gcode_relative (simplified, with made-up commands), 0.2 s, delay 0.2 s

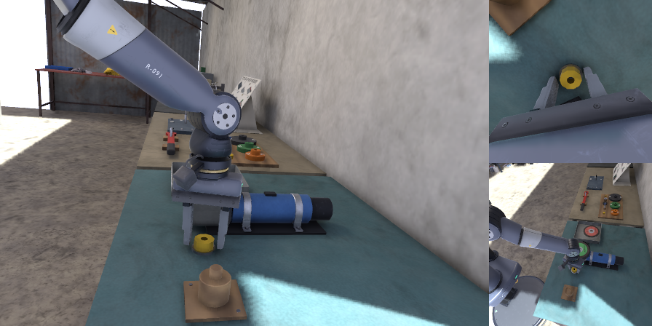R 526 249 22, 1 0 -100, -99 12 -1, 48. Camera 532 -298 320, 9 96 -27, 99 -6 10

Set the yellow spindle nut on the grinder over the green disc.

G91 G1 X0.0 Y-0.6 Z0.0
